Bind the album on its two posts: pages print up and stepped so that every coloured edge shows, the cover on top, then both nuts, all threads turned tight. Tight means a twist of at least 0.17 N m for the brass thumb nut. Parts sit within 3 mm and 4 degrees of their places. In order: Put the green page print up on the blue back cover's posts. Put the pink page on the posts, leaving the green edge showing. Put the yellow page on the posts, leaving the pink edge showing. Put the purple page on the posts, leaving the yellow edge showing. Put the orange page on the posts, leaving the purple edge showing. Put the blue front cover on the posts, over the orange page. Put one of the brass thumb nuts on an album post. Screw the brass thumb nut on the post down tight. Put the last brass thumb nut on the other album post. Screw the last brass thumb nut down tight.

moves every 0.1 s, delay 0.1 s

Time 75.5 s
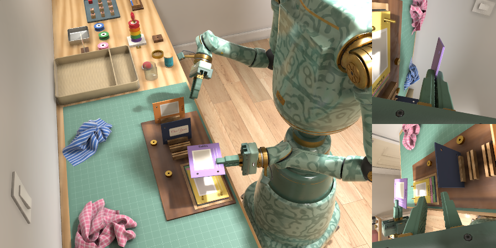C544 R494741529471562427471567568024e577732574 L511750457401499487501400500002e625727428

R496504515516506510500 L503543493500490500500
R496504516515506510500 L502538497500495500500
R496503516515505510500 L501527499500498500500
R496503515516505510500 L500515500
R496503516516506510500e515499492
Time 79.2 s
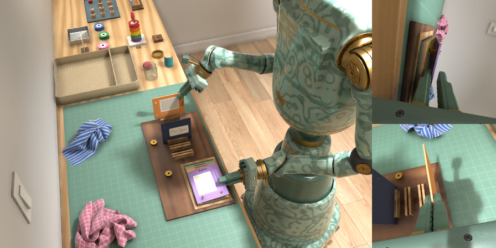C544 R479751546432572484475498597002e584732568 L513772455404510475491400498012e622730440

R501444499499500498500e470499486 L516496512
R504458493493498495500e471498488 L507493508500503500500
R506475487487496492500e477498489 L499489505500507501512
R508489484484494490500e483499492 L492481504500513502500
R508495482484494489500e486499501 L490475505501517502500
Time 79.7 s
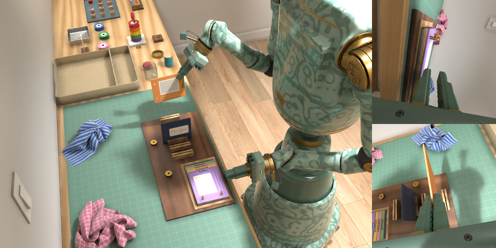C544 R481728543437574476473509596002e572732562 L519769460403509479491400498024e627729439

R508499482484494489500e489499504 L490472505501519502500
R508499483484494489500 L490471505501520502500
R508500483483494490500 L490471506500520502500
R508500483483495490500 L490471506500520503500
R508501482484495489500 L490471506501520503500
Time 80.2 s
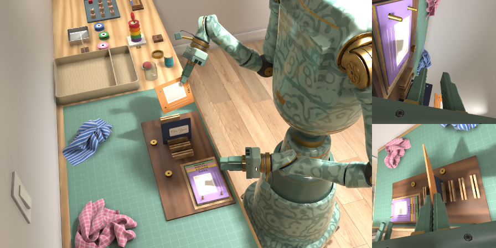C544 R485727534455572448468541585002e566731562 L514755463401506511494400500024e624723419

R507501482484494489500 L491471506501520503500
R507502482484494490500e498500499 L491471505500520502500
R508502482483495490500e501500497 L492471505500520502500
R509503481483495489500e502500496 L492470505501519503500
R508503482484494489500e501499496 L493472505501519503500
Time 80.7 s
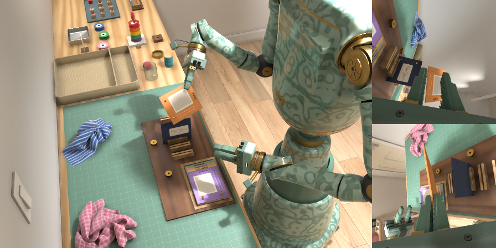C544 R488727524473560424472570566002e565731562 L509740466411502545498400501024e612712400

R508504481484494490500 L494478504500515502500
R508504481484494490500 L496484502500511501500
R509504480484495490500
R509504480484495490500e502501503 L500496501
R509505479484494490500 L500499501500501500500
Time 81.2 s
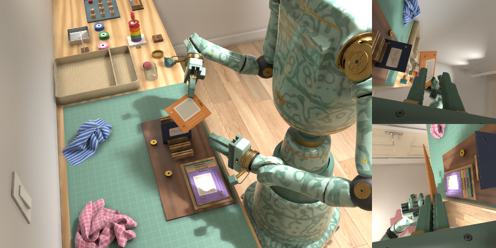C544 R492730514491538408482590539002e566730559 L506731468423499564501400500024e599700390

R509506479484494490500
R508505478483495490500e500500498 L500500500
R509505478484495490500
R508505483488496492500e499500500
R506503488491497494500e499500501
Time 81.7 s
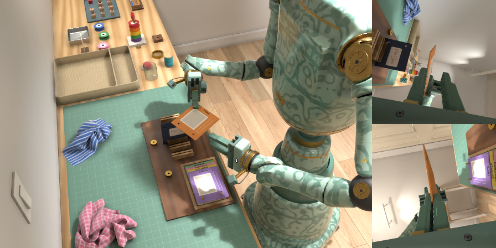C544 R497732502504509401496600509002e566731559 L506731468424500565501400500024e599700389

R503502494
hold
hold
hold
L499500505
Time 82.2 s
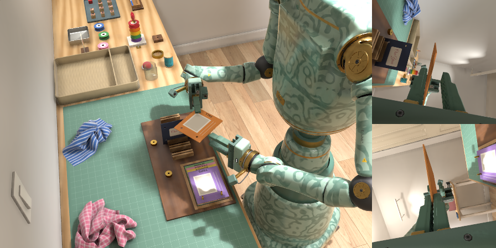C544 R498733499507501400501600501002e566731559 L507730468424499565501400500024e599700389

L497500512
L494501520
L492502524500501500500
L491501520
L492500513
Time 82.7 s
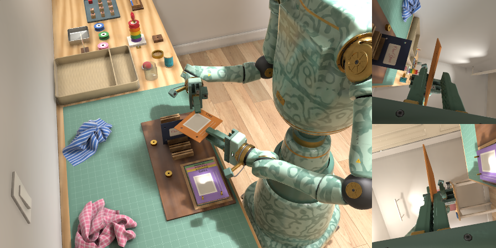C544 R498733499507501400501600501002e566731559 L504731476424499565501400500024e597705394

L495500506
hold
hold
L500499500500500500476
hold
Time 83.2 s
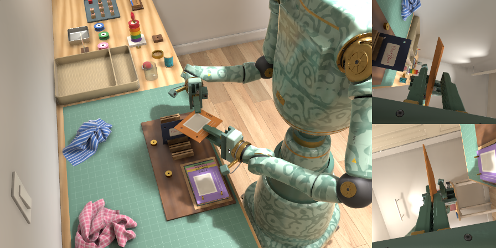C544 R498733499507501400501600501002e566731559 L502731478424499565501400500022e594707396

hold
hold
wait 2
R500500500500500500522
hold
hold
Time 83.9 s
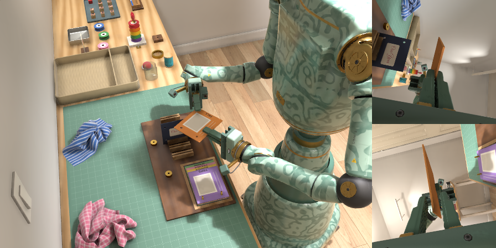C544 R498734499507501400502600501024e566731559 L502731478424500565501400500002e594707396

hold
R501499502
R500499510
R499500519501500500500 L501500500500499500500
R498502525505501503500 L502502498500496500500
R498504525509503506500 L504505494500493500500
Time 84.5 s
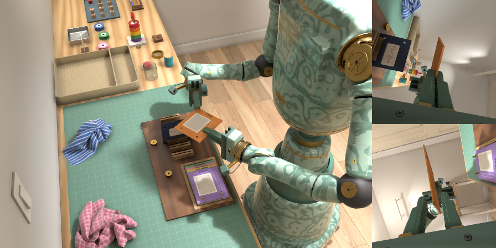C544 R498734504507502400501600502024e566731562 L502731478424500565501400500002e595707396

R499505517513505509500e509501507 L507509489500488500500
R500506507515505510500e511501498 L509512484500483500500
R501506502516505510500e511501494 L510513482500480500500e552531542
R500506502516505510500 L509514482500479500500e548527546
R500506502515506510500 L509515483500479501500e540521546
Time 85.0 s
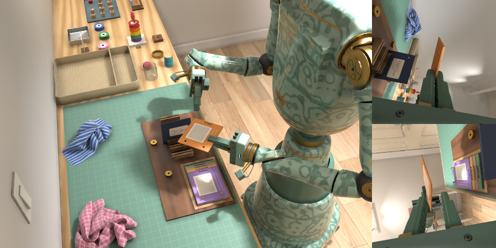C544 R498737510496528404487595528024e570732565 L505736471410500543500400500002e613718408

R499506502515506510500 L508515483500479501500
R500506502515505510500e511500499 L508514483500480500500
R499505503516505510500e510500506 L508514483500480500500
R500505504516506510500e511500504 L507514484500480500500
R500505504515506510500e511501503 L506515485500480500500
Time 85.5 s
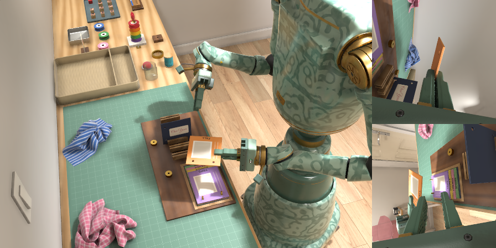C544 R497740512481551416475580555024e576732564 L510744462400499509501400500002e629726428

R500505503515505510500e510501505 L505520485500480500500
R499504503515505510500e509500503 L505527485500481500500
R499504504516506510500e509499503 L504537489500485500500
R499504504516506510500e508500505 L503543493500489500500
R499504504515505510500e508500502 L501538496
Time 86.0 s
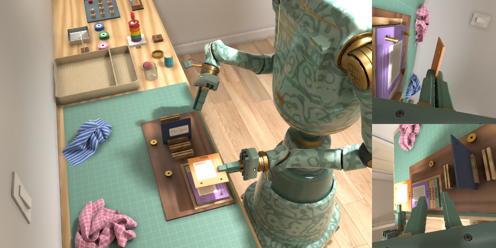C544 R497742514463568436469556577024e581732566 L512759455403499478501400500002e629729444

R499503504515505509500e510499497 L500528498
R500503504515506510500e508499500 L500515500
R500503505516506510500e508499501 L501506500
R500503506516506510500
R499502505515506510500 L500499500500499500500
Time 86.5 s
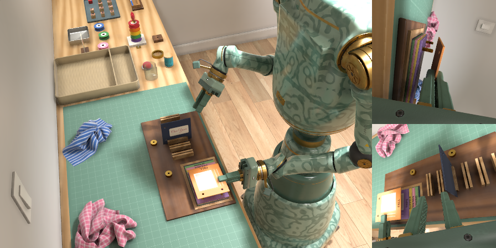C544 R497744516446574461470526592024e585732566 L512769455403499475501400500002e623731446

R498506504515505510500
R497510504515505509500
R494514502511504506500
R493517500505502504500
R495512499
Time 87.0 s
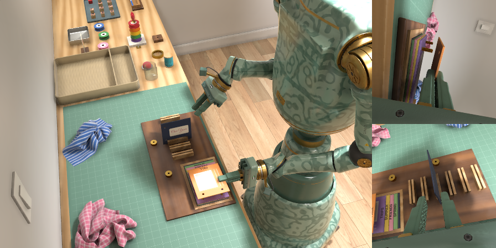C544 R495749517433573483476500597024e588731565 L512769455403499474501400500002e623731446

R498505500
R500500500500500500500
hold
R500500500 L500500500501500499500
R496504499 L499499500502500494500
R490509498 L499498500503501490500
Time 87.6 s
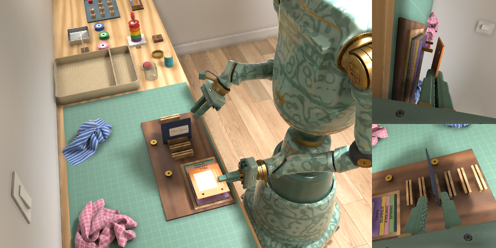C544 R494752517432572484476499597024e588731566 L512769455403500474500400500002e623730446

R485514497 L500499500502501492500
R482516496 L500502500
R484515496 L500505500
R487511497500499500500 L500507500
R494506499 L501508500
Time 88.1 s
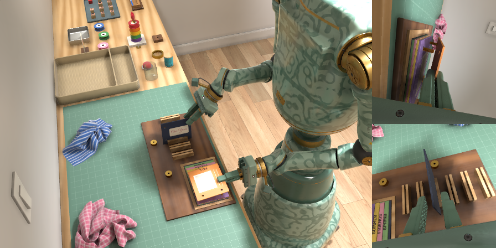C544 R487758516432572484476499597024e581732566 L511769454404510475490401497002e626730448

L500508500
R501500500
hold
L501500500
R500500500500500500476
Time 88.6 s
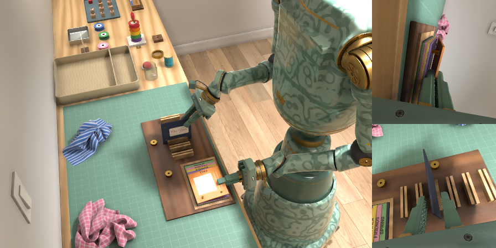C544 R485760516433572483475499597024e580732566 L511772454404510475490400497002e624730447

hold
hold
R500499500
hold
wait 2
R501489500 L500498501
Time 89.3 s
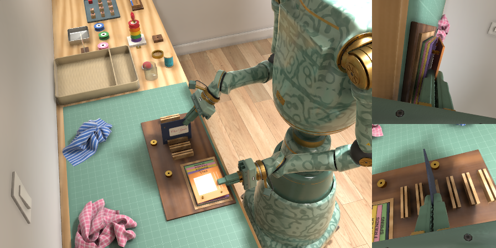C544 R485760516433572483475500597002e579732566 L512772454404510475490400497002e624730447

R501477500e498500494 L500496501500500500510
R500460501e494500489 L500496500
R500449501e488499486 L502498501
R500443500e480498487 L508499505
R501445500499500499500e476497486 L515499511
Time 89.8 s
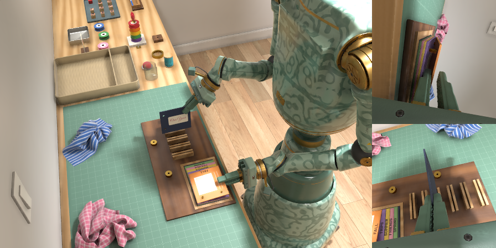C544 R485743516433572483475500597002e577732562 L512771455404510475490400497012e625730447

R503458498493498495500e477497490 L518498513
R504475496487496492500e484498494 L516495512
R504488496485494490500e490499499 L508492508500503501500
R504495496484494490500e495499498 L499488505500507501512
R505498495484494489500e499499497 L493482504501513502500
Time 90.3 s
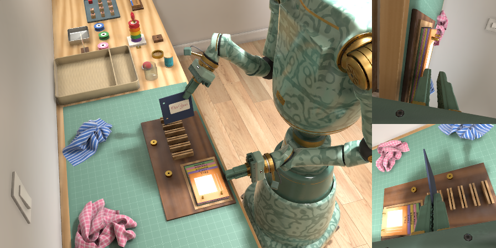C544 R486727514443575466470520593002e568731558 L519769460403510478491400498012e631729449

R505499494484495489500e499499497 L491476505501517502500
R505499494484495490500e498500499 L491472506500519502500
R505500495484494490500e498500500 L491471507500520502500
R504501495484494489500 L491471507500520503500
R504501494484494489500 L491471506501520503500
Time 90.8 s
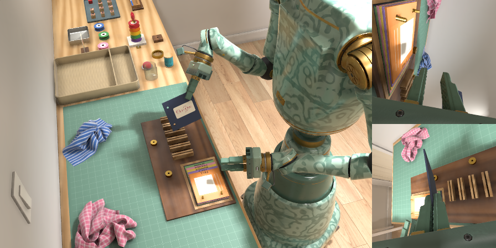C544 R489727511461570440469551580002e567731558 L514756463401507508493400499024e631726432

R505502494484495490500 L491472506501520503500
R505502494484495490500 L491471506501520502500
R505503493484494490500 L492471507500519502500
R504503493483494490500 L493471507500519503500
R505504493484494489500e500500500 L493471506501520503500
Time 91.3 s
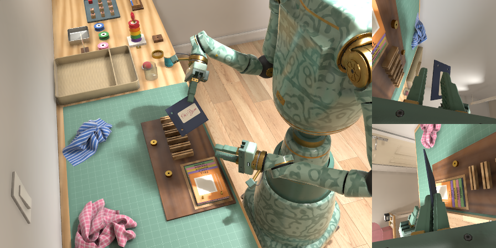C544 R491728508479554418474577558002e566731560 L510742467409502542497400500024e620718409

R505504493484495489500 L493472505501519502500
R505504492484495490500 L495478503500515501500
R505505492484494490500 L497485503500511501500
R506505491484494490500 L499492502500506501500
R506505491484495489500e498499495
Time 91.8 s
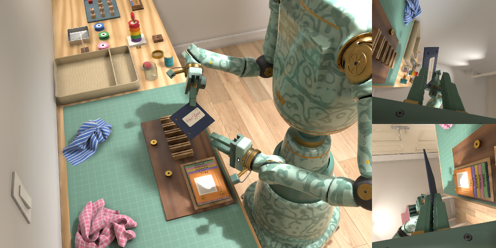C544 R494731503496529405486594530002e566731561 L508731469423500564500400500024e602703391

R507505490484495489500e498499493
R506505490485495490500e496499494
R505504492488496492500
R503503495492497495500
R502501497496498498500
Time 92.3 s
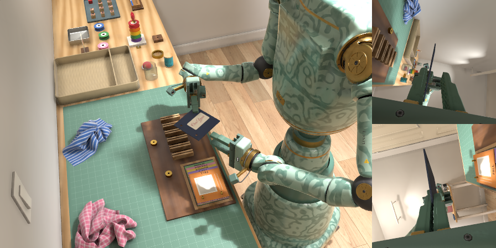C544 R496733499506504400501600504002e565730558 L507731469424500564501400500024e601702391

R501500499498499499500
hold
hold
L499500506
L496500513
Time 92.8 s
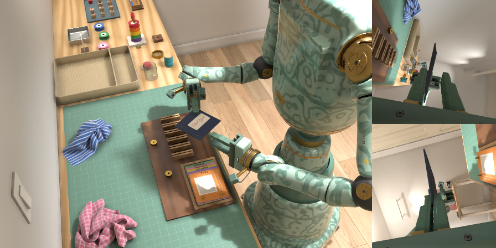C544 R496733498508501400502600501002e564730558 L507731469424500564501400500024e601702391

L493501522
L490501527
L490501523
L490499514
L494500506500500499500
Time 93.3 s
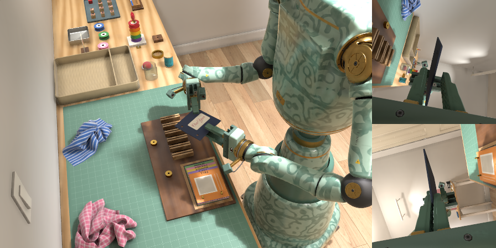C544 R496734498508501400502600501002e564730558 L503731480424499565501400500024e598709398

hold
hold
hold
L501500500500500500476
hold
hold
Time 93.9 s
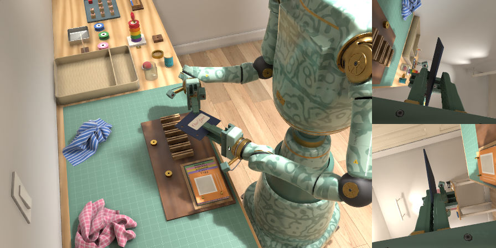C544 R496734498508501400502600501002e564730558 L502731481424500565500400500007e597711399

hold
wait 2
R501500500500500500522
hold
hold
R500499500
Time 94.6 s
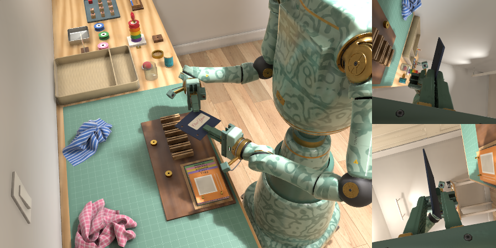C544 R497734498508501400502600501024e564730558 L502731481424500565500400500002e597711399

R499499505
R499499514
R497503525503500500500 L501500499500498500500
R492508532509500501500e493500523 L502503496500495500500
R489512530514500502500 L505507492500490501500
R488515521517500502500 L508510486501485501500
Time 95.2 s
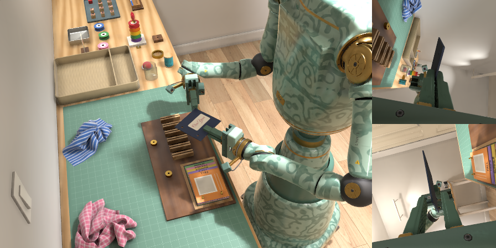C544 R495735507508506400502600506024e563730565 L502732480422500562500400500002e600712401

R488517515519499501500 L510513482500481500500e553530545
R487517513520500502500 L510514481500480500500e552527553
R487517514520500502500 L509515481500480500500e545520555
R487516515519500502500 L508514481500480500500
R487516515519500502500 L508514481500479500500
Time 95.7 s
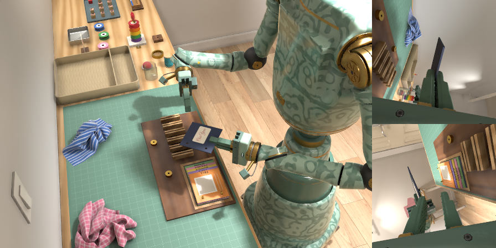C544 R489743516508539408499592539024e555729573 L506738471407499536500400499002e623725421

R487517515519500502500e486495505 L508515481500479500500
R487516515520500502500 L507515482500480500500
R487516515520500502500 L506514482500480500500
R487515515519500502500 L506517483500480500500
R487515516519500502500 L505524483499480500500
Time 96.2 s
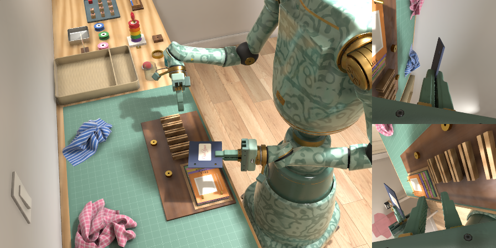C544 R482752524507568427496574568024e548726577 L510746461400500501500400499002e634728445

R487515516520500502500 L504532485499483500500
R487514516520500502500e486493497 L503541489500488500500
R487515516519500502500 L502541493500493500500
R487514516519499502500 L501533497500496500500
R487514517520499502500 L501521499
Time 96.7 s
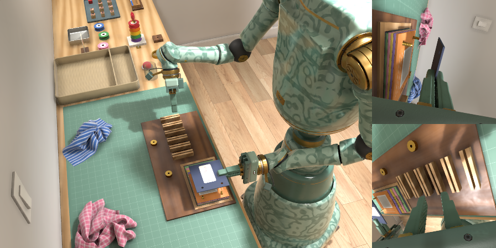C544 R475760533505589454494546589024e541722577 L512763455403499476501400500002e628729452

R487513518520500502500 L501510501
R487512518519500502500 L500502500
R487512517519500502500
R488510515517500502500
R491508511513500502500
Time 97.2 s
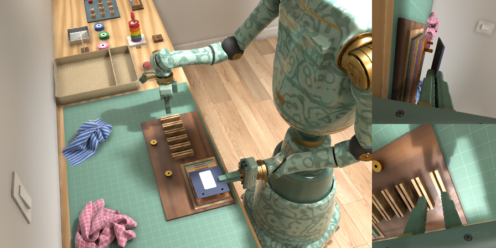C544 R469767542504599487492513599024e533718575 L512768454403499474501400500002e625730453

R495504507507500501500
R498501503503500501500
hold
hold
R501500500500477500500 L499499500502500495500
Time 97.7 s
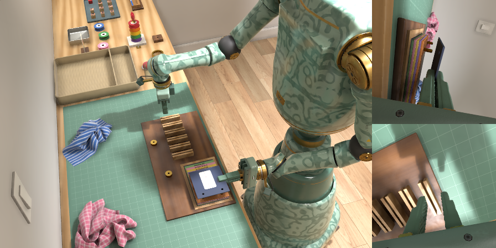C544 R466769545502600500492500600024e531716573 L512768454403499474501400500002e625730452

R501500500500454500500 L498499501503500490500e511497517
R501500500499443500500 L499499501502500492500
R500500500499442500500 L500502501
R500500500499441500500 L500505500
R500499500499441500500 L500506499
